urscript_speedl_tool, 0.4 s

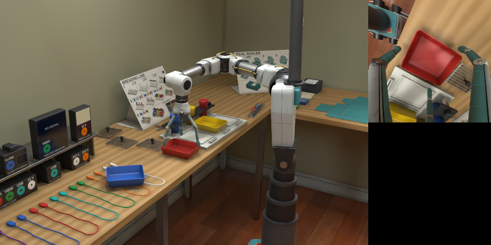R -10 879 2062, 0 100 0, -87 0 49, 172, tips 0 -93 200, 80 46 200, -80 46 199. Base. Camera 1794, 0 35 93, 100 0 0

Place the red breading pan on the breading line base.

speedl(in_tool([0.002, -0.001, 0.063, 0.00, 0.00, 0.02]), a=5)
rq_move(5)
set_thumb([0.000, 0.000, 0.000])
set_index([0.000, 0.000, 0.000])
set_middle([0.000, 0.000, 0.000])
set_base([0.000, 0.000, 0.000])
